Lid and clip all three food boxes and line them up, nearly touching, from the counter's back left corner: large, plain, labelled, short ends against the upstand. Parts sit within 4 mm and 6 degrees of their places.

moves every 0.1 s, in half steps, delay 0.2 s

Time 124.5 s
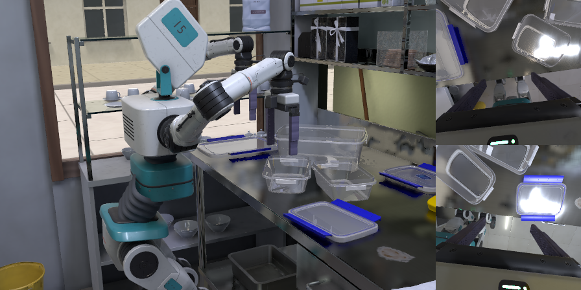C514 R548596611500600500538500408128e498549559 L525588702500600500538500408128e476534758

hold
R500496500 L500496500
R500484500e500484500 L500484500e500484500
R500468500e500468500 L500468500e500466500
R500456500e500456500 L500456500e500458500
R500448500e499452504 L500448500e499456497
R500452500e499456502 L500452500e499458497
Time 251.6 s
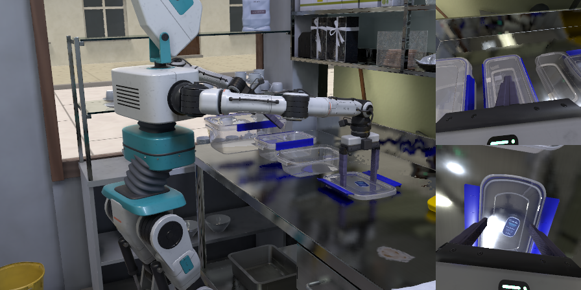C514 R623643660500600500593500537119e560565621 L568613766571569511527487405000e454550791

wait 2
R502502501
R502490501
R500474500
R500464500
R500464500
R500480500
hold
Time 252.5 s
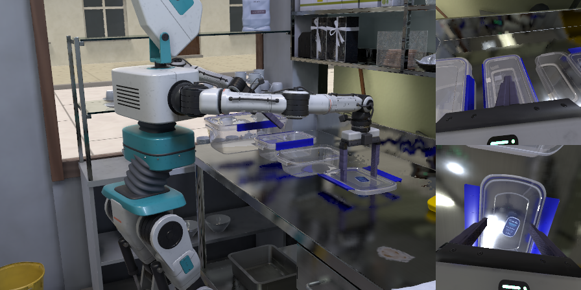C514 R623638660500600500593500537118e560563620 L568613766571570511527487405000e454550791

hold
R493456508500508500500
R487418521500518500500
R482412528500524500500
R479434533500526500500
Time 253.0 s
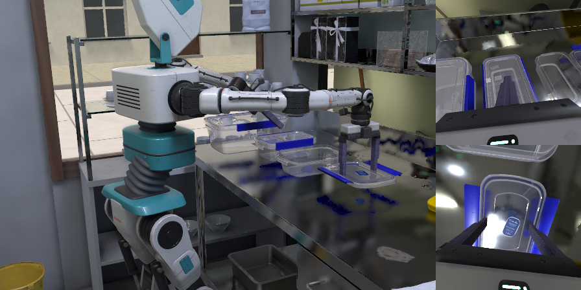C514 R622630662500600500594500533119e560561619 L568613766571570511527487405000e454550791

R476462534500530500500e500476506
R475484538500532500500
R474494540502534501500
R474498540502534501500
R474500540502534501500
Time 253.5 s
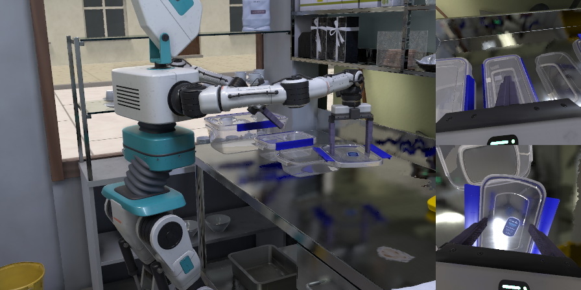C514 R616618671501600500600499506118e560554621 L568613766571570511527487405000e454550790

R474500542500534500500
R474500540499534502500
R474500540499534502500
R474500540502534501500
R472500539502534501500
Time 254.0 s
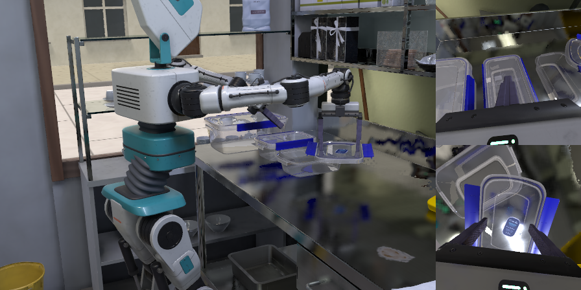C514 R609618682501600500596499473118e560554624 L568613766571570511527487405000e454550791

R472500539500534500500
R474498540500534500500e501492523
R474498540500534500500e500490525
R474498540502534501500 L500500500
R474500540502534501500
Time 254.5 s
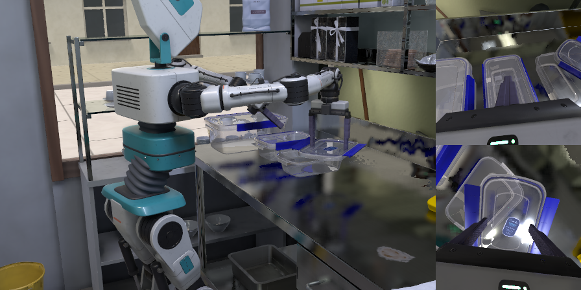C514 R602618693501600500583499444118e561553630 L568613766571570511527487405000e454550790

R475500538500534500500
R474500540500532500500
R474500540500532500500
R474500540502534501500
R477502539502534501500
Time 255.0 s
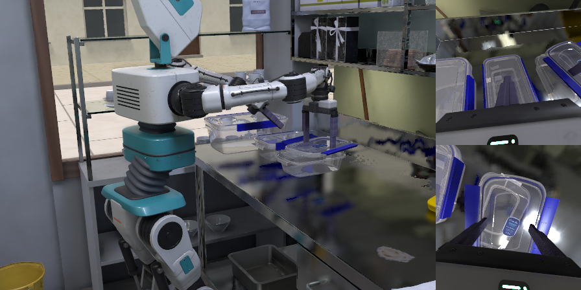C514 R595618704501600500561499420118e560553636 L568613766571570511527487405000e454550790

R479512531500528500500
R484520522500518500500
R492514510500510500500
R499504504
hold
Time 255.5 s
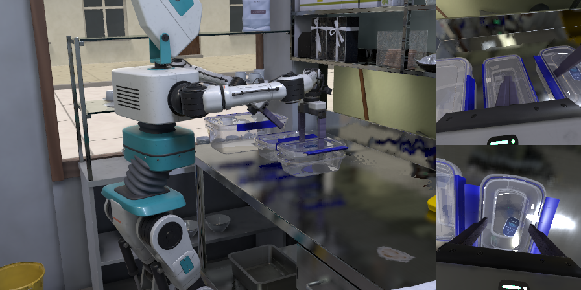C514 R590621712501600500539500408118e560554643 L568613766571570511527487405000e454550790

hold
R500510500
R500520500e501502503
R500524500
R499518502
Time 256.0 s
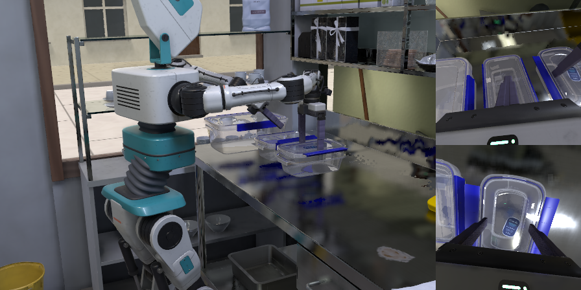C514 R590622712501600500538500408118e560555643 L568613766571570511527487405000e454550790

R500512500
hold
hold
R500498500500500500490
hold
hold
